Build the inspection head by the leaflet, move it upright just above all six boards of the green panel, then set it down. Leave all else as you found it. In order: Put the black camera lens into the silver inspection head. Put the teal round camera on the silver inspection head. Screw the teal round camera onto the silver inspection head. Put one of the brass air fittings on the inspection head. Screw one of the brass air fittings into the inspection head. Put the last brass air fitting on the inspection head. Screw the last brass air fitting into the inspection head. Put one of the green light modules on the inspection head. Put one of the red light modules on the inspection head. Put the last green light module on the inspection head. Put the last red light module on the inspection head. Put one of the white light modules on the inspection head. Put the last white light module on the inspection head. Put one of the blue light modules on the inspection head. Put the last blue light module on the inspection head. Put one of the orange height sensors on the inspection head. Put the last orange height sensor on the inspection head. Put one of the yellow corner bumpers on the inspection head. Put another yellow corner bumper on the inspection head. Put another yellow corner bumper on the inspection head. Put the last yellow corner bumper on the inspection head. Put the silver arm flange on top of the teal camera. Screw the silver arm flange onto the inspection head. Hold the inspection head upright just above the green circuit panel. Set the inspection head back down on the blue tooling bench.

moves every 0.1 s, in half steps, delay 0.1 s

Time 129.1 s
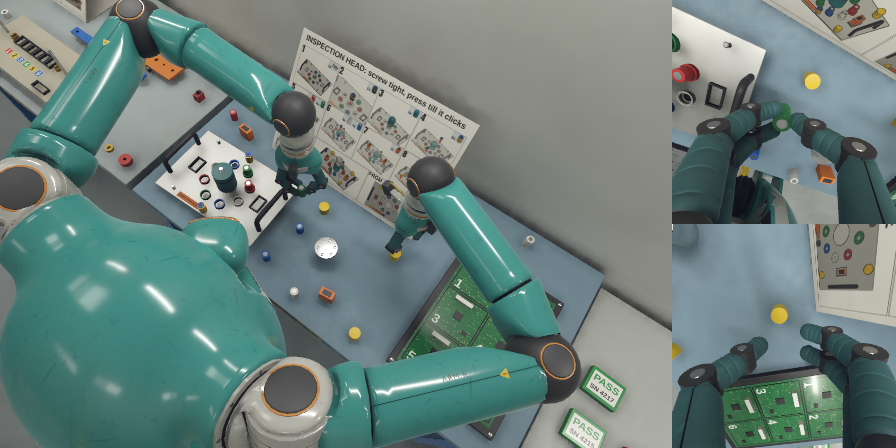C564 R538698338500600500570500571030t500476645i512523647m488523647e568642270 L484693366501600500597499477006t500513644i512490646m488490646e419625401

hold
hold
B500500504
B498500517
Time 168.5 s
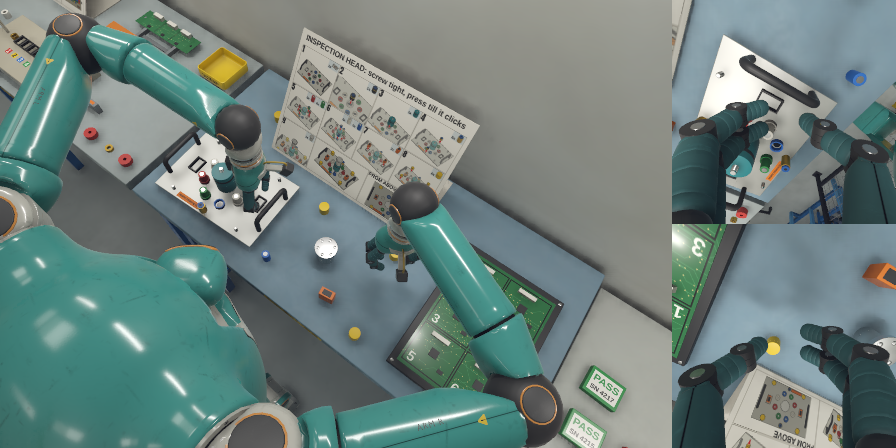C564 R530698326500600500400500501030t500476645i512523647m488523647e559642258 L462696359498600503482503402028t500523645i512478646m488478647e398628393

L504550403494538499500
L502558438496524499500
L501554472498512500500
L499534492
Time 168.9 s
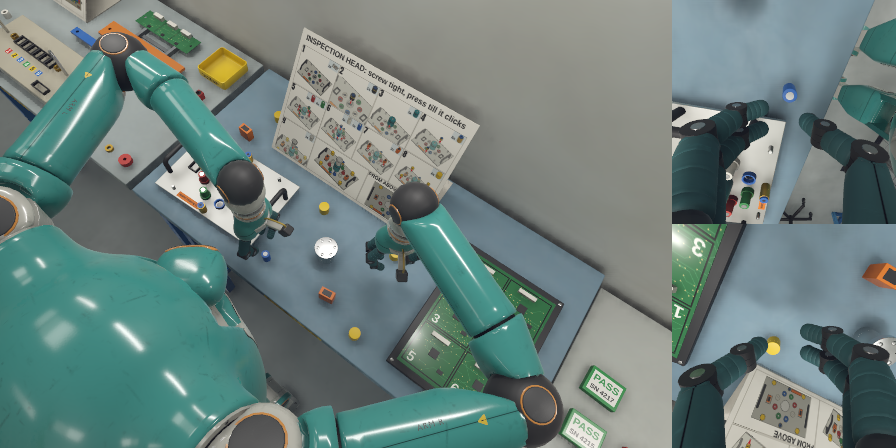C564 R530698326500600500400500501030t500476645i512523647m488523647e559642258 L464706339499600501455500411028t500523645i512478646m488478647e411635390

L498512498
L500502500
hold
L500502500
L503508496
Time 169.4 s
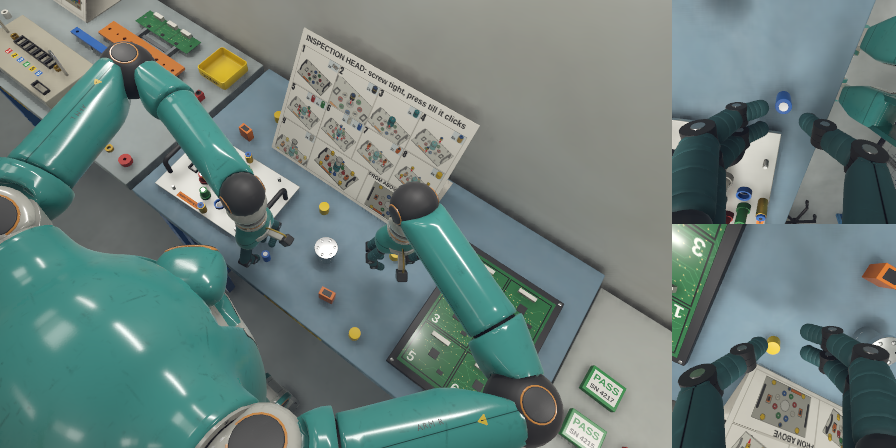C564 R530698326500600500400500501030t500476645i512523647m488523647e559642257 L464710338499600500453500412028t500523645i512478646m488478647e412638390

L507516493498500498500
L507522495
L502522498t500497501i500503501m500505500
L500518498t500496501i500504501
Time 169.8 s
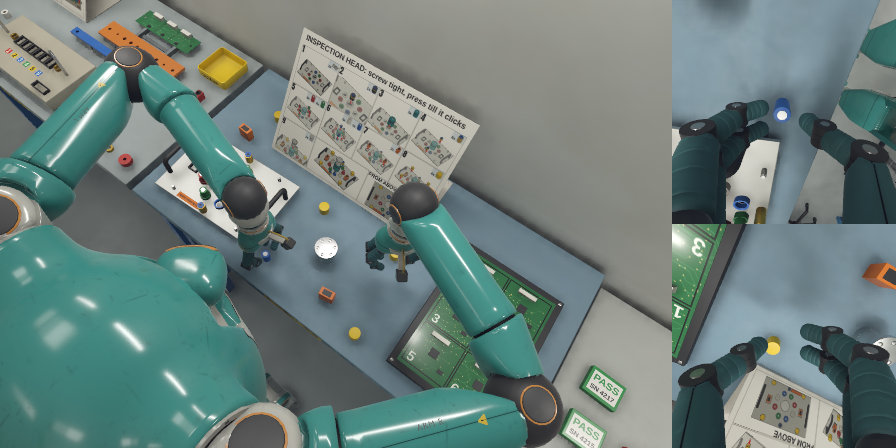C564 R530698326500600500400500501030t500476645i512523647m488523647e559642258 L465713337500600500453500412028t500523645i512478646m488478647e413640390

L500514500t500496500i500505500m500505500
Lt500494500i500506500m500505500
L500502500t500494500i500506500m500505500
Lt500495500i500506500m500506500
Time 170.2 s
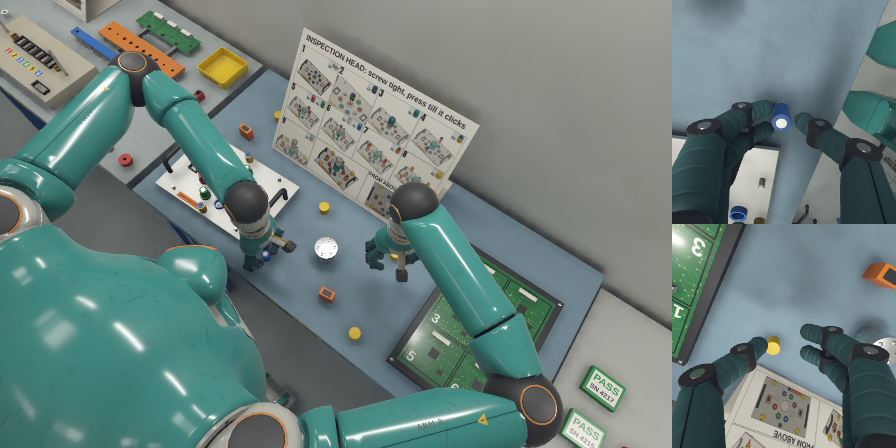C564 R530698326500600500400500501030t500476645i512523647m488523647e559642258 L465716337500600499453500412017t500518646i512483647m488483647e413643389

Lt500495500i500506500m500506500
Lt500499500i500503500m500501500
Lt500491496i500506497m500506497
L500498500500498500500t500484492i500512494m500512494
